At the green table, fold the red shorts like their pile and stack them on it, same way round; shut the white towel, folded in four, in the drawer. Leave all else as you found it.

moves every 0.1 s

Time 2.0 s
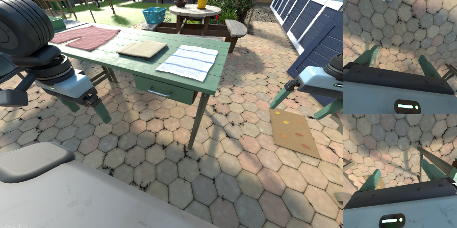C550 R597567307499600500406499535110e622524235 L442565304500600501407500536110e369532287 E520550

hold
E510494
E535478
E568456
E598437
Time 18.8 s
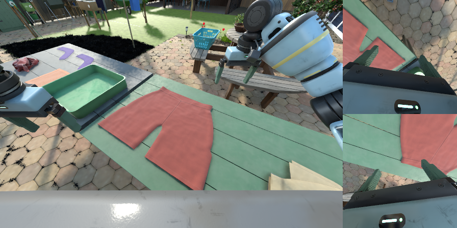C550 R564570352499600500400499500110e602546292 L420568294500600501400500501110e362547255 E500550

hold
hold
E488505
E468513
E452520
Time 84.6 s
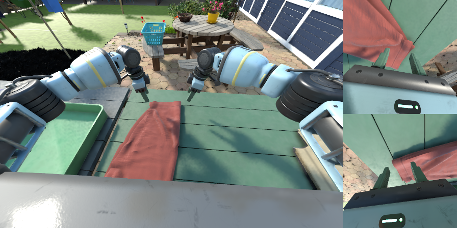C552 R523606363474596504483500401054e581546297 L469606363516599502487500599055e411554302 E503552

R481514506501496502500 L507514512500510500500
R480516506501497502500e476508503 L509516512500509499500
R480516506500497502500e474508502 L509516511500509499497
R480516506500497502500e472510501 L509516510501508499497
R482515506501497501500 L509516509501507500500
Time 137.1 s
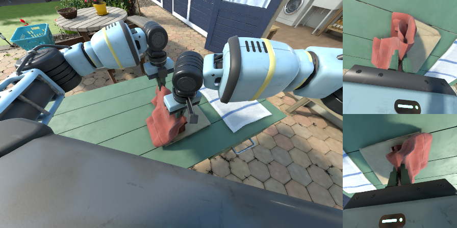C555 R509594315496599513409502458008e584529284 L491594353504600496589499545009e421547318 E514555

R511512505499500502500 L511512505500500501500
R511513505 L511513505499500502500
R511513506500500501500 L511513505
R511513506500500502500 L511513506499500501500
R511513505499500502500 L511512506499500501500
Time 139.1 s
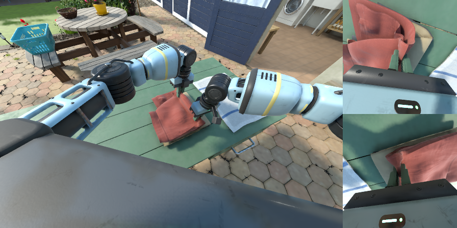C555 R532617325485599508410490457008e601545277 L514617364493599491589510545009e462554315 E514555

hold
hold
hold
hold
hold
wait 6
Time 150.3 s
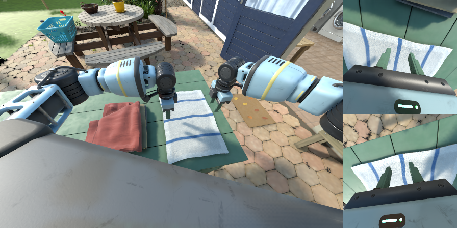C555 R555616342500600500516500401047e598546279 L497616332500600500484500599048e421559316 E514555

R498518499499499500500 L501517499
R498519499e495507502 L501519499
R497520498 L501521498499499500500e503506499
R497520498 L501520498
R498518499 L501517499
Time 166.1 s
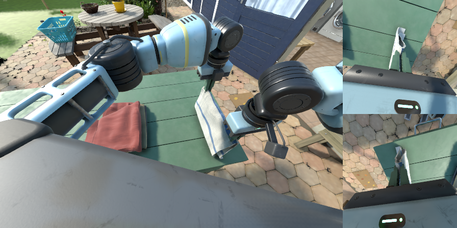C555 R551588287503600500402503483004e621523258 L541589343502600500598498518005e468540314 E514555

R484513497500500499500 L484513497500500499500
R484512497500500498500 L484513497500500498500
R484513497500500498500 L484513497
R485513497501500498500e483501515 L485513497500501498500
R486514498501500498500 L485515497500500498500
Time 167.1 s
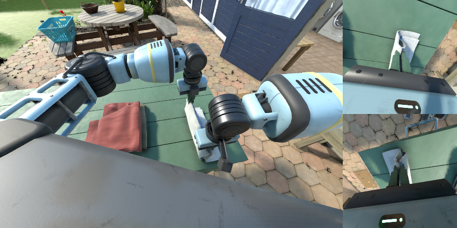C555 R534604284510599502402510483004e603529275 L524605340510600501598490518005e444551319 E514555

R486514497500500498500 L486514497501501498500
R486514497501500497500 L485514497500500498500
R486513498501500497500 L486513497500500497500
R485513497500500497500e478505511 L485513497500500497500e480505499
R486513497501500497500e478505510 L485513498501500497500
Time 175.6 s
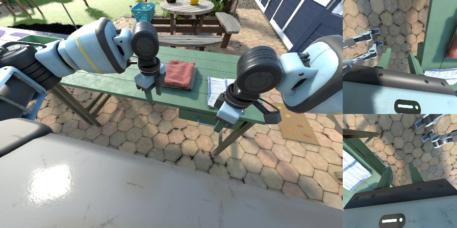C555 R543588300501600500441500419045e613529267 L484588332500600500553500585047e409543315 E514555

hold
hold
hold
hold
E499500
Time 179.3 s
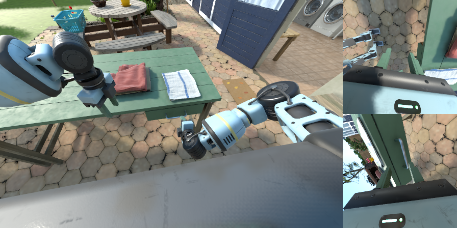C555 R515637333487550586502586450048e585568307 L445587317500600500514500599047e383543271 E490555

R498523510515498500500e494534487
R498521509514499500500e492530487
R498521508513499500500e494530485
R498519508512499500500e495528484
R498518506511498500500
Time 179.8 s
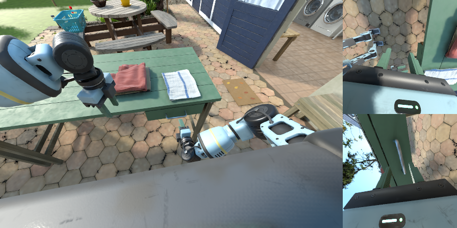C555 R514649338485526595503597474048e581586299 L445587317500600500514500599047e383543271 E490555

R499515505509498500500
R499509503505499500500
hold
hold
hold
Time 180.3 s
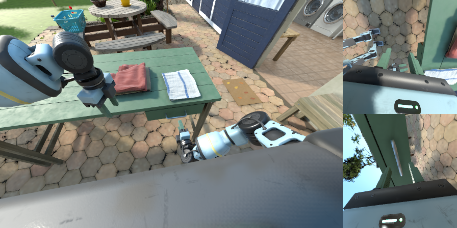C555 R514653340483517597503598483048e578590297 L445587317500600500514500599047e383543271 E490555

R499501506
R497502513
R496502517
R496503519500501500497
R496503521
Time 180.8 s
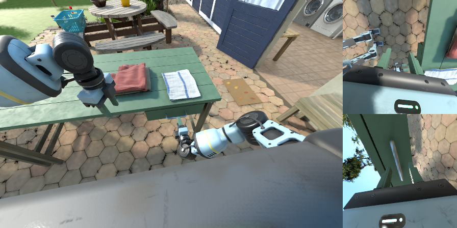C555 R512654348484517597503598483045e576590297 L445588317500600500514500599047e383543271 E490555

R496502522500500500497e491497504
R496501521e491496505
R496501520
R497501518
R498501515
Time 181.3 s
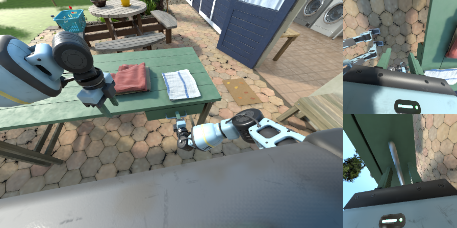C555 R510654359484517597503599483042e572589299 L445587317500600500514500599047e383543271 E490555

R499501508
R500500502500500500497
hold
hold
R500500500
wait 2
R500500500500500500461
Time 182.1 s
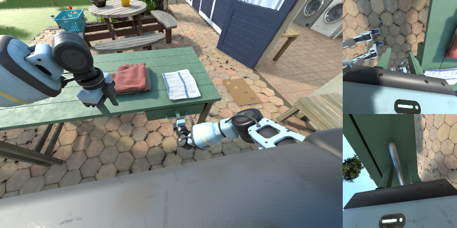C555 R510655360484517597503599483039e571589299 L445587317500600500514500599047e383543271 E490555

hold
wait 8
R500500499
R500500498
R500500497
R501500495
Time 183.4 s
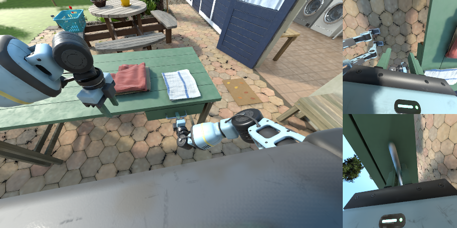C555 R510655360484517597503598483012e572589299 L445587317500600500514500599047e383543271 E490555

R501500493
R501500490
R502500486
R502500484
R503500483
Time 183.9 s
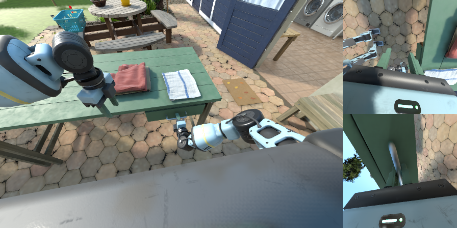C555 R510655357484517597503599483012e573589298 L445587317500600500514500599047e383543271 E490555

R503500482
R503500481
R503500480
R503500479
R504499478
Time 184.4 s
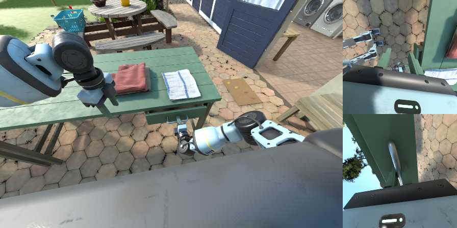C555 R512655351484517597503599483012e575590297 L445587317500600500514500599047e383543271 E490555

R504499476
R504499475
R504499475
R504499475
R504499475
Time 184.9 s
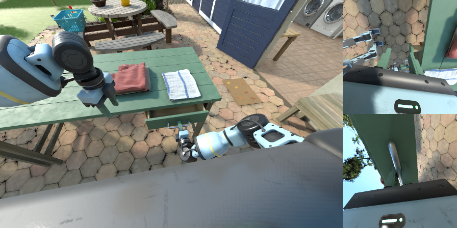C555 R513655341484517597503599483012e578592295 L445587316500600500514500599047e383543271 E490555

R504499474
R504499474
R504499474
R504499475
R504499475
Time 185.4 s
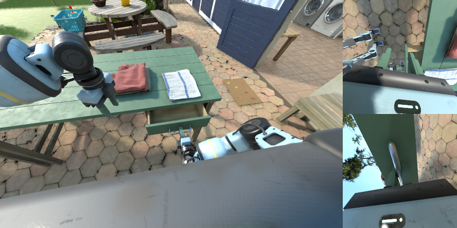C555 R515655332484517597503599483012e580595292 L445587317500600500514500599047e383543271 E490555

R504499475
R504499476
R504499476
R504499478
R503498480
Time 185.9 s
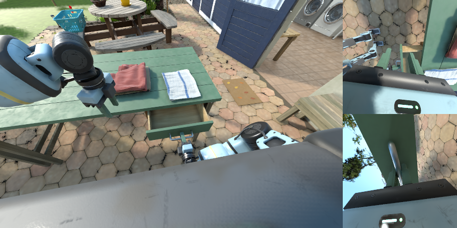C555 R516655323484517597503599483012e582597289 L445587317500600500514500599047e383543271 E490555

R503498482
R503498484
R502498486
R502498488
hold
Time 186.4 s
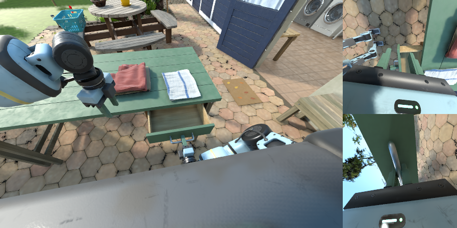C555 R517655318484517597503599483012e583598288 L445587316500600500514500599047e383543271 E490555

hold
hold
R501498491
R502498488
R502498486
R502498486
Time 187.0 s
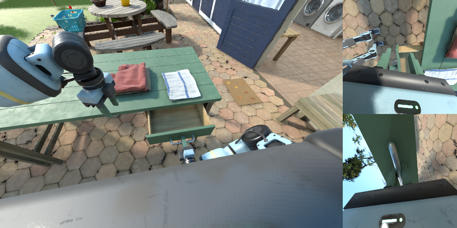C555 R517655316484517597503599483012e583599287 L445587317500600500514500599047e383543271 E490555

R502498487
R502498487
R502498487
R502498487
R502498487
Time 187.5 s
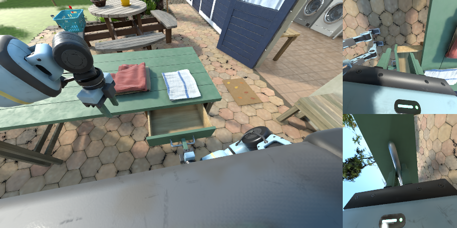C555 R518655314484517597503599483012e583600286 L445587317500600500514500599047e383543271 E490555

R502498486
R502498486
R502498487
R502498487
R502498487
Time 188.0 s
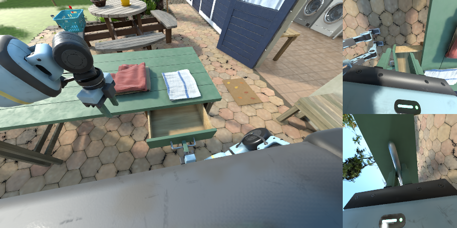C555 R518655310484517597503599483012e584601285 L445587317500600500514500599047e383543271 E490555

R502498487
R502498487
R502498486
R502498486
R502498487
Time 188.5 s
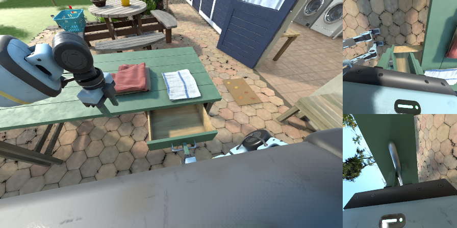C555 R519655307484517597503599483012e584602284 L445587317500600500514500599047e383543271 E490555

R502498487
R502498486
R502498486
R502498487
R502498487
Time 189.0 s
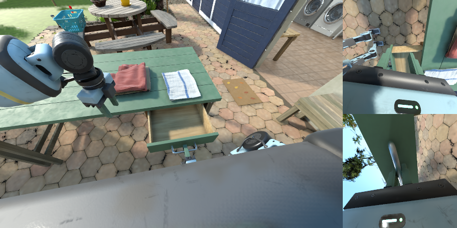C555 R519655304484517597503599483012e584603282 L445587317500600500514500599047e383543271 E490555

R502498487
R502498486
R502498486
R502498486
R502498487
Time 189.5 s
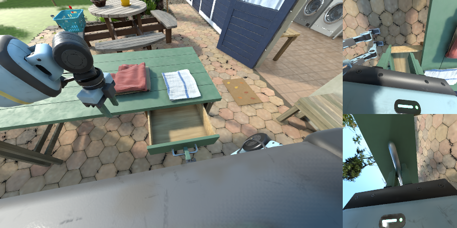C555 R520655301484517597503599483012e584604281 L445587317500600500514500599047e383543271 E490555

R502498487
R502498487
R502498486
R502498486
R502498486
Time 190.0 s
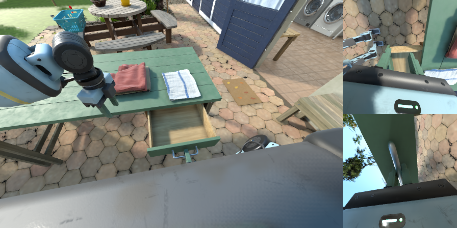C555 R520655298484517597503599483012e585605280 L445587317500600500514500599047e383543271 E490555

R502498486
R502498486
R502498487
R502498487
R502498487
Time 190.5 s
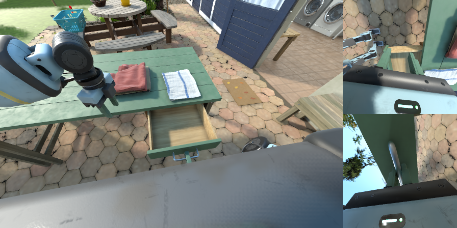C555 R521655295484517597503599483012e585606278 L445587317500600500514500599047e383543271 E490555

R502498486
R502498488
R502498490
hold
hold
R500500499500500500500
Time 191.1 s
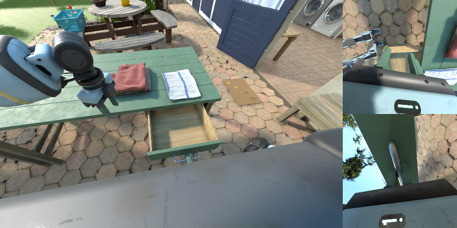C555 R521655294484517597503599483012e585606278 L445587317500600500514500599047e383543271 E490555

hold
hold
hold
R500500500
hold
hold
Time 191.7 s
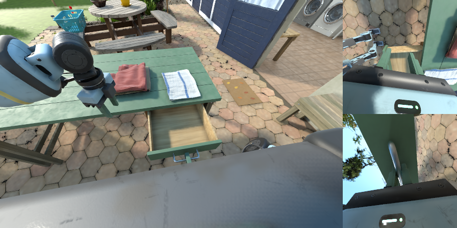C555 R521655294484517597503599483012e585606278 L445587317500600500514500599047e383543271 E490555

hold
R500500500500500500530
hold
hold
hold
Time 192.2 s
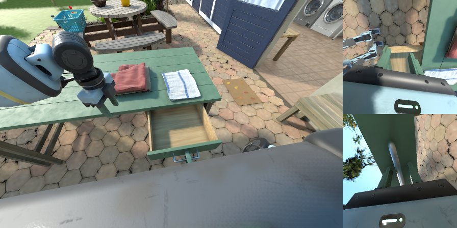C555 R521655294484517597503599483042e585606278 L445587317500600500514500599047e383543271 E490555

hold
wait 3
R502498486e505505490 L501501502
R504497473e509510480 L501502505500499500500
R505498472e511511478 L501502505500498500500
R504498478500499501500e511508480 L502501505
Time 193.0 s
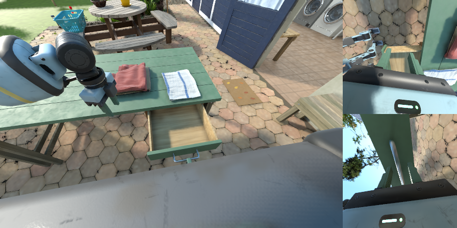C555 R522654284484517597503598483042e588610271 L445588318500600500512500599047e384543272 E490555

R502497487e509504486 L502502506500499499500
R502496494500500500497e509501491 L502502506500498499500
R505490499500500500497e513499493 L502502505
R508483501e520496494 L502501505500499500500
R511476503e526493492 L502501505500498500500
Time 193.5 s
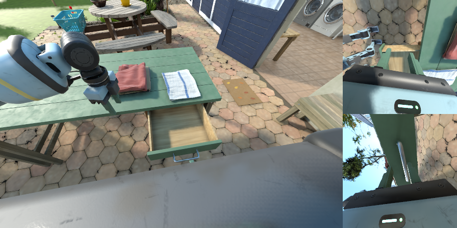C555 R525648282484518597503598483039e595610265 L446589321501600499509501600047e386543273 E490555

R512471504e530490489 L502502505
R513467505e531488487 L502502506501498500500
R513466505500500500497e530488486 L502502506
R510470504e524490487 L502502505500498499500
R507475505e517492490 L503502506500498499500
